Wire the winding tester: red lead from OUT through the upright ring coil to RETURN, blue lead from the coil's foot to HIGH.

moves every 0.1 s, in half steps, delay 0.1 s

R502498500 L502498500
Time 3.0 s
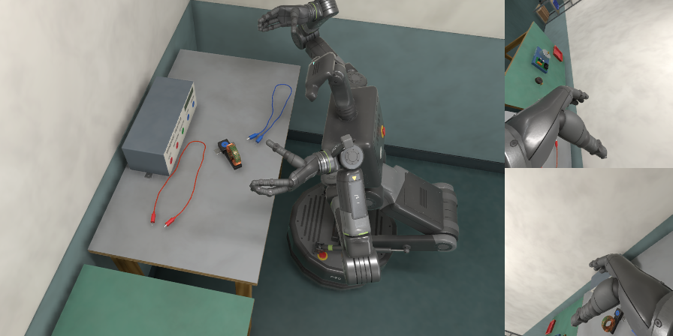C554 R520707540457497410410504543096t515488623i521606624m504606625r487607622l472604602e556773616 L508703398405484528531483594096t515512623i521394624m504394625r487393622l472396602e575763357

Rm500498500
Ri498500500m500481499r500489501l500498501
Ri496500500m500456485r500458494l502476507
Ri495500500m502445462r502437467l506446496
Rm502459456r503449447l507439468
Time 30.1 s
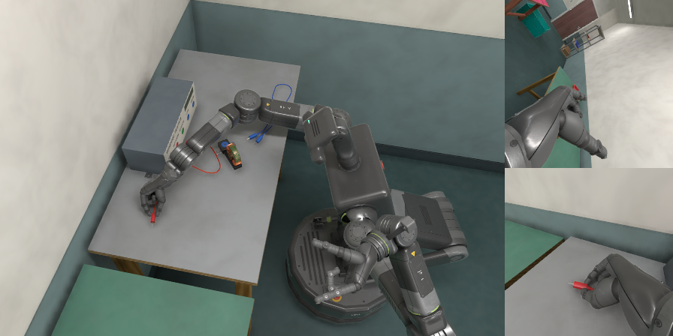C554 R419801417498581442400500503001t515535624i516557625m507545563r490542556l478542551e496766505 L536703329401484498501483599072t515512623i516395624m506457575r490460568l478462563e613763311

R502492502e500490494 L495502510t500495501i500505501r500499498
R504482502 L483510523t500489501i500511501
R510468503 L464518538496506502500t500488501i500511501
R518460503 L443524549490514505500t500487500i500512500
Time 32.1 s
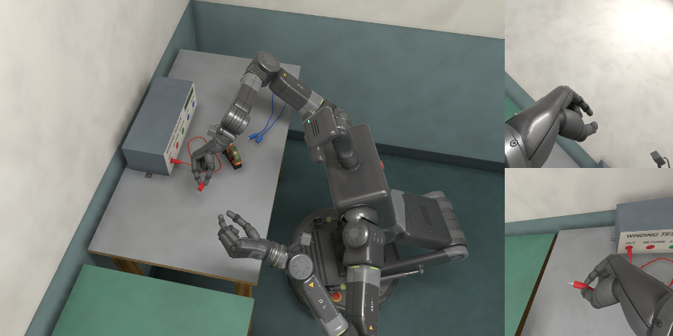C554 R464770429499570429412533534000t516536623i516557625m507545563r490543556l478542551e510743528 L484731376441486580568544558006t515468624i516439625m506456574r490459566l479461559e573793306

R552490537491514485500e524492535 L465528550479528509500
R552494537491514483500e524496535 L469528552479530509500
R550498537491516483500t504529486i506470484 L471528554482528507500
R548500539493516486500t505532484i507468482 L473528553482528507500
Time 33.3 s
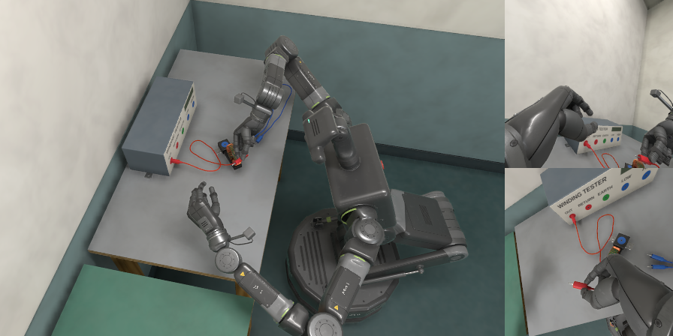C554 R494772456491555417446567551001t516535624i517558625m507546562r490543555l478542550e530747556 L468755415503523597570569481006t515468624i516439625m506456574r490459566l479461559e543774317

R531522554491516485500t502515495 L490538570479528509500
R529526556491516485500t502514495i502485494 L494542574479528509500
R527528558491516485500 L496546578479528509500
R521532557493514486500 L501546582479528509500
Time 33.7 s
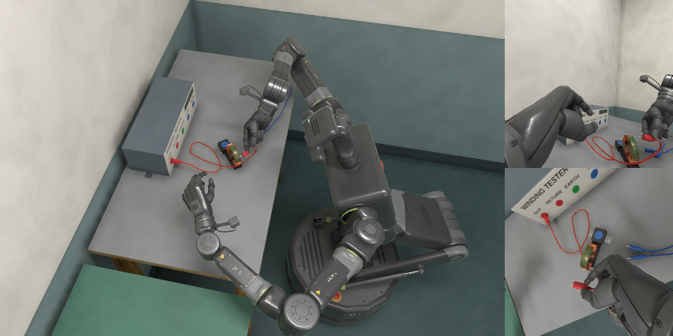C554 R499778468486551415460576552001t516535624i516557625m507546562r490543555l478542550e539756566 L467765430522538590559569457006t515468624i516439625m506456574r490459566l479461559e529770328

R517536557493514486500 L505548584479528509500
R511540555495512488500 L509552587481526509500
R503542548495510490500 L515554587483524509500
R492538534496508492500 L519554583488518507500
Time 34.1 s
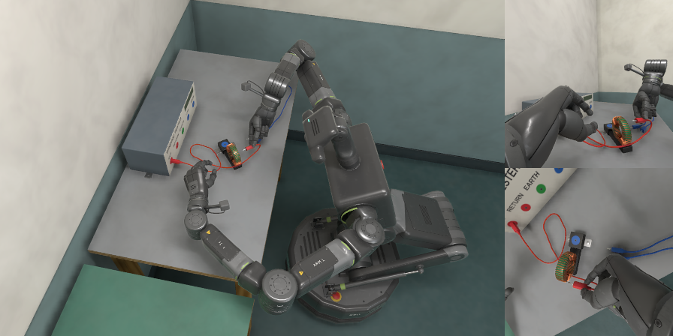C554 R501787480482548414472581551001t516535624i516557625m507546562r490543555l478542550e550767574 L469778449536552577543564437006t515468624i516439625m506456574r490459566l479461559e517769344

R487532521 L522546571492512504500
R488524507500502498500 L519536551
R490512497 L516522531
R496504496 L509508513500500502500
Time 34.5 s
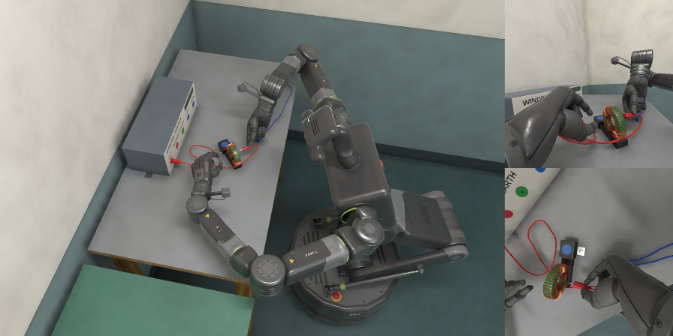C554 R499792483482547414475583550001t516535624i516557625m507546562r490543555l478542550e552770575 L472786461539556573539562432006t515468624i516439625m506456574r490459566l479461559e512771351

L504500502
hold
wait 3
R500496494 L504496496
L504494496
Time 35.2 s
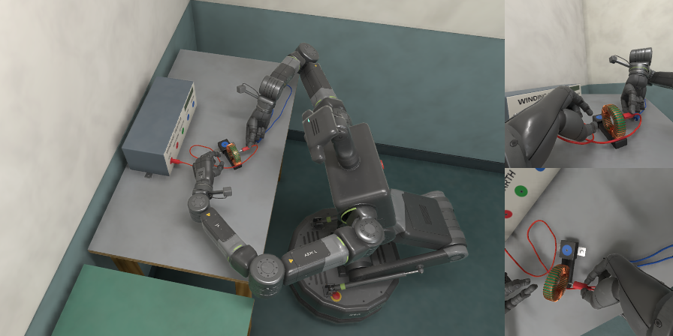C554 R498793483482547414475583551001t516535624i516557625m507546562r490543555l478542550e552770575 L473787462539556573538562432006t515468624i516439625m506456574r490459566l479461559e512772352

hold
hold
R502498498
hold
R498496494502500500500 L506502502
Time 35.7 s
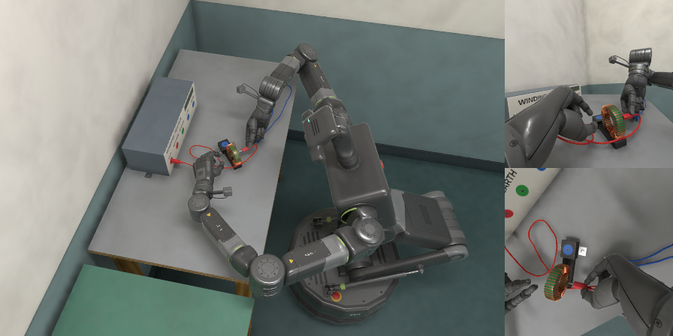C554 R498792482482547414475583551001t516535624i516557625m507546562r490543555l478542550e551770575 L473786461539556573538562432006t515468624i516439625m506456574r490459566l479461559e512771352

R489494485504500502500e479478487 L510508507
R481494481508500502500 L513514513
R477494481512500503500 L515516515
R475496481514500503500 L515516517
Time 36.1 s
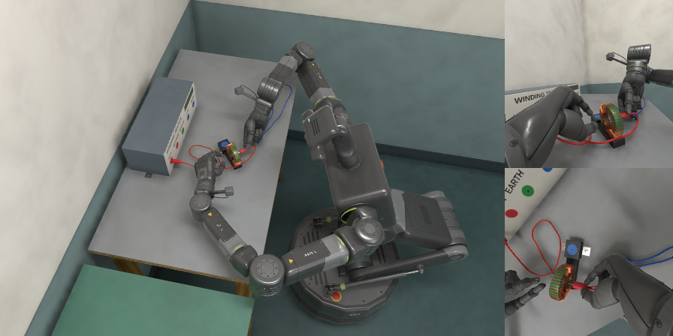C554 R495792480481550415474581553001t516535624i516557625m507546562r490543555l478542550e547766573 L475788463539556573538562432006t515468624i516439625m506456574r490459566l479461559e512772352

R475496481512500503500 L513512515500498500500
R477496483 L512508509
R479496485502500500500
R485498487
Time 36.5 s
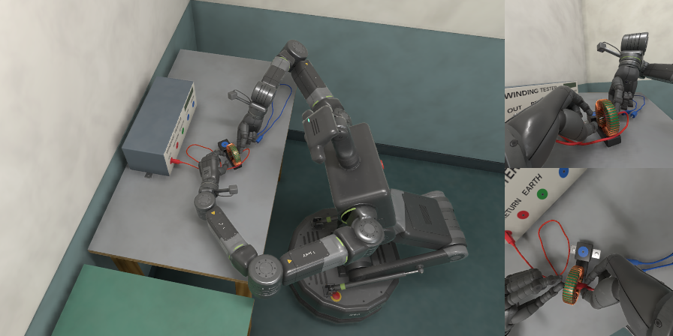C554 R489792476481556420473576559001t516535624i516557625m507546562r490543555l478542550e538761567 L477792466538556573539562432006t515468624i516439625m506456574r490459566l479461559e511775353

hold
R500498498
Rt504514495
hold
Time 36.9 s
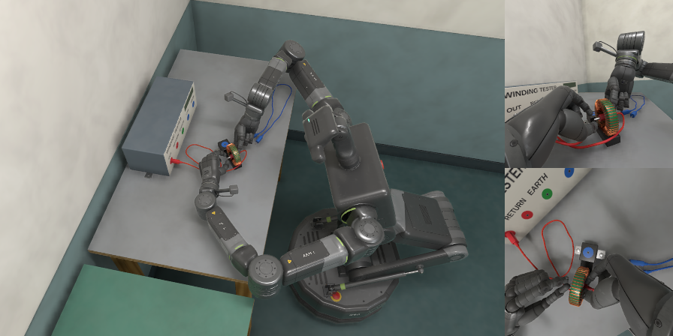C554 R487792475481556420473576559001t515535624i516557625m507546562r490543555l478542550e537761567 L477792466538556573539562432006t515468624i516439625m506456574r490459566l479461559e511775353

hold
Rt504518493i503482492
Rt504522491i504478490
Rt505527488i505473486 L504500502
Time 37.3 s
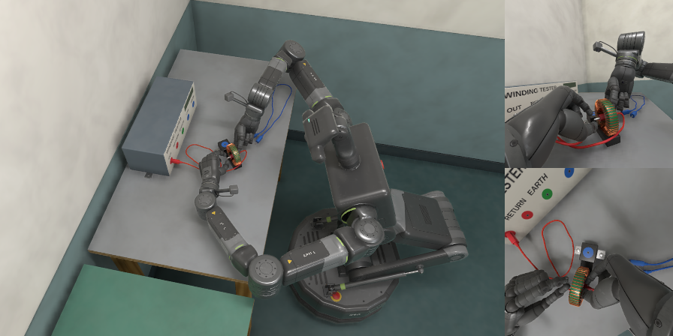C554 R487792475481556420473576559001t516535623i517557625m507546562r490543555l478542550e537761567 L477792466538556573539562432006t515468624i516439625m506456574r490459566l479461559e511774353

Rt505530486i506471484 L508502506
Rt506533484i507468482 L514502509500500502500
L516500507
Rt505526488i505474487 L516498505500500502500
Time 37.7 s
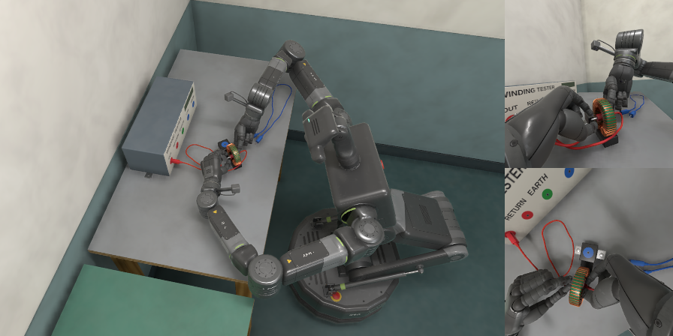C554 R487792475481556420473576559000t516536624i516557625m507546562r490543555l478542550e537761567 L479792468538557573538562432006t515468624i516439625m506456574r490459566l479461559e511775353

Rt504518493i504481492m500500499r500501499l500501500 L514498505
Rt503514495i502486494 L512496505t500495500i500505500
Rt503515495i500483493 L510496505
Rt505519492i498479490m500500501r500500501 L508498502i500505500
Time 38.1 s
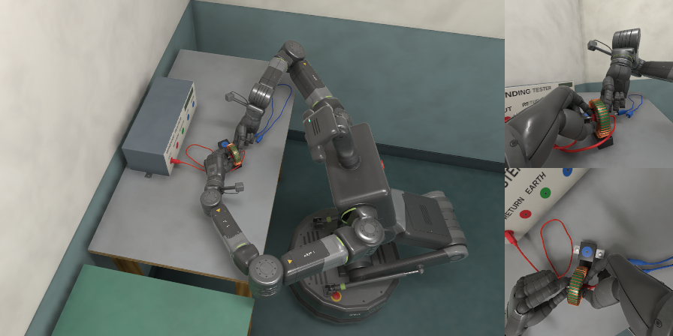C554 R488792475481556420473576559001t515536624i520557625m507546561r490544555l478543550e537761567 L481792469538557573538563432003t515466624i516441626m506456574r490459566l479461559e511775353

Rt506519493i502482492 Lt501493498i501507498
Rt507521492i503481492 Lt503479492i504520491m500500497r500500498l500500498
Rt507524490i504478490l501499500 Lt505467484i506532482r500500497
Rt507528488i503474487 Lt506465482i507534480m500500497r500500497l500500497
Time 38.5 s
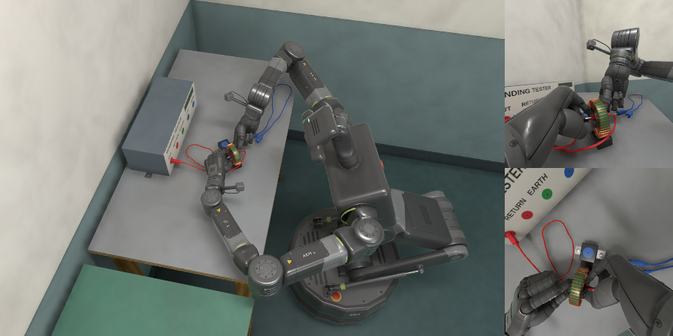C554 R488792475481556420473576559001t515535624i519556625m507546562r490544556l478543550e537761567 L481792470537557573538563432000t514463624i517443625m506456573r490459565l479460558e511775353

Rt508531485i503472484 Lt506466482i506534480m500500497r500500497
R500500498502500500500t511535482i507471483 Lm500500497r500500497l501499498
Rt513536481i506473484 Lt505471484i506528483m500500497r500500497l501499498
Lm500500497r500500497l500499498
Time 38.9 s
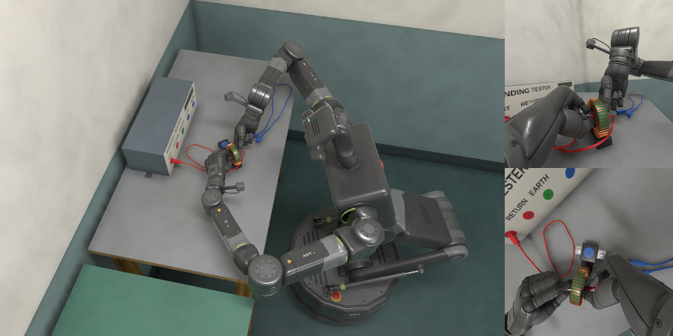C554 R487792475481556420473576560000t511534624i517554624m507546562r490544556l478542550e537761567 L482793470538557573538562432000t513458622i517449623m506456569r490459561l479460555e511775353

R502498498500500500500t514535482i506473485 Lm500500497l500500498
Lm500500497r500499497l500500498
Li506528483m500500497l500499498
Lm500500497l500499498
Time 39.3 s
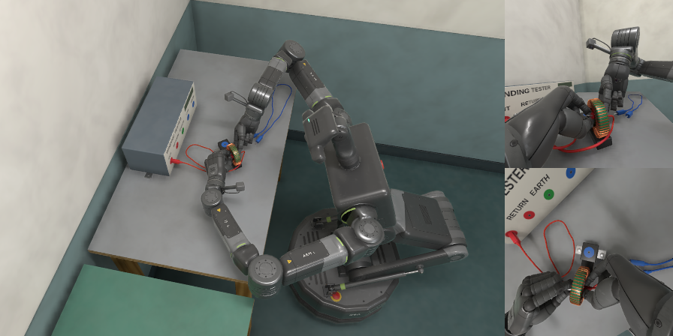C554 R487792475481556419472576559000t511535624i517554624m507546562r490544556l478542550e537761567 L482793470538557573538562432000t513457622i517449623m506456566r490459558l479459553e511775353

Rt510523491i503483492 Lt502505503i499496503m500501509r500501509l500502507
Rt502504499i501497499 Li499497503
Rt500499500i499501500 Lt504501501i500498500
Rt500498500i498501500 Lt505481493i503517492m500499500r500499500l501500500
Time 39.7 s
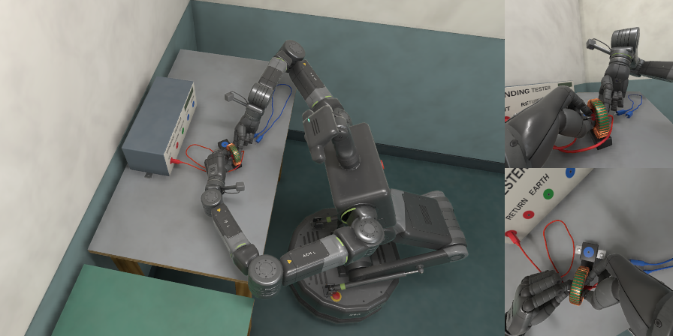C554 R487792475481556420473576559003t510533624i518556625m507546562r490544556l478542550e537761567 L482792470538557573538563432000t512461624i516447626m507457573r490460566l478461559e511775353

Rt501498500i499501500 L502498498t506468485i506529483m500500497r500500497l501499497
R502498498t501498500i499502500 Lt507464481i506533480
Rt502499500 Lt507468482m500500497r500500497l501500497
Rt502499500 Lt510474485i505528482m500500497r500500497l500500498
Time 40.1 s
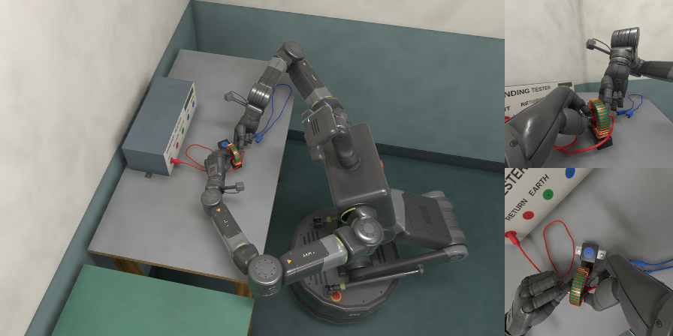C554 R487792475481556420473576559006t510531624i516558625m507546562r490544556l478542550e537761567 L481793470537557573538563432000t509447619i518455622m506456571r490460563l479460556e511775353

L504496494t510479488i505524484m500500497l500500498
Ri500499500 L504496494m500500497r500500497l500500498
Ll500499498
Rt501498500 Lm500500497r500499497l500499498
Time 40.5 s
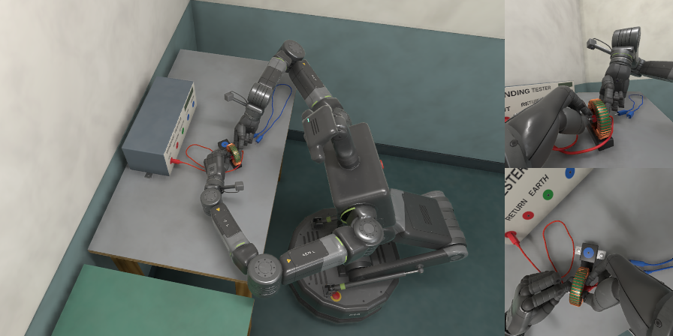C554 R487792475481556420473576560005t511532623i516558625m507546562r490544556l478542550e537761567 L481793470538557573538563432000t509446619i518457622m506454569r490460560l479460554e511775353

Ri500499499 Lm500500497l500499498
R502498496
R504502494 Lm500500497r499499499l500499499
Rt504502501i499505501m499498512r500497510l501497509 Lr499499499
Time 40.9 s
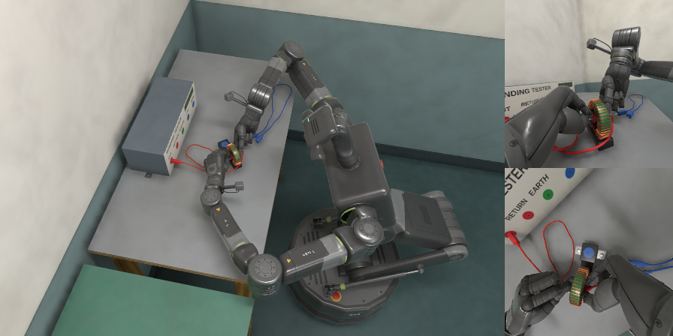C554 R487792475481556420473576559005t511531623i516557624m507546562r490544556l478542550e537761567 L481793470537557573538563432000t509446618i518457622m506454566r490459557l478459551e511775353

Rt504502502
R502498496t503502501 Lm500501498r500499499
Ri500498500
Rt503507497i502490497m500500498r500500498l500501499 Lr500499499
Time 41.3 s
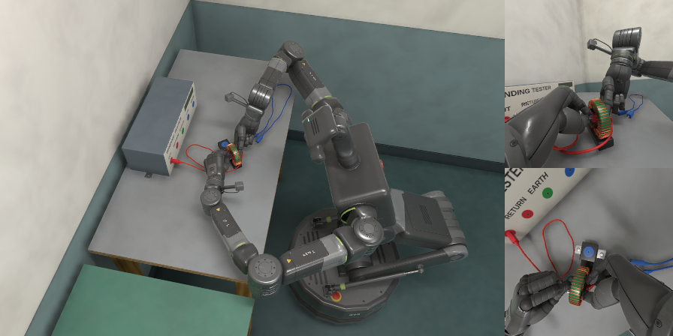C554 R488792475481556420473576559004t513534624i515562625m506544574r490541566l479539559e537761567 L481793470537557573538563432000t509446618i518457622m506454565r490458556l478458551e511775353

Rt504514495i503483494m500500497r500500497l500500497 Lm500501498
Rt503513495i502487495m500500497l501500497
Rt502511497i501491497m500500497r500500497l501501497
Rm500500497r500500497l501501497 Lt509482490i504521487m500500498r500499499l500499499
